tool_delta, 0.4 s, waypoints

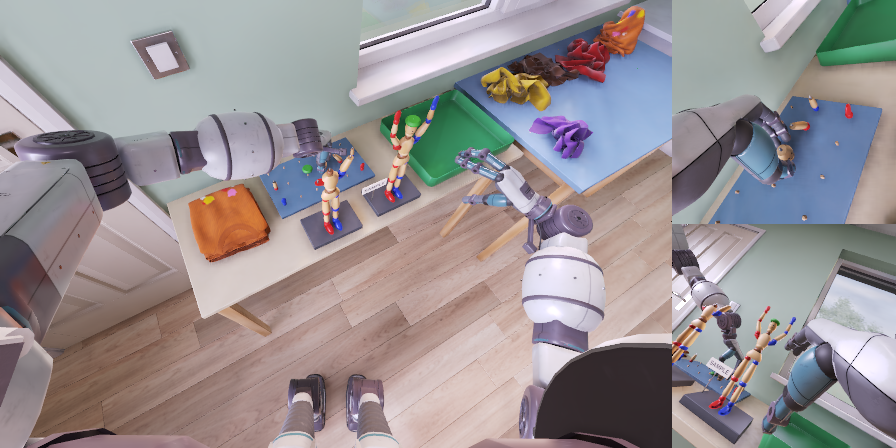R 357 612 467, -66 50 56, -38 -87 33, 119, tips 21 -14 152, 30 130 154, 6 130 154. L -45 739 640, 0 100 0, -11 0 -99, 35, tips 21 -31 153, 33 -86 155, 9 -85 154. Base. Camera 1507, 0 88 47, 100 0 0

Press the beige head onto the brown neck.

R500500500t500500500i500500500m500500500 L500500500500500500486t500492500i500508500m500506500 B500500500
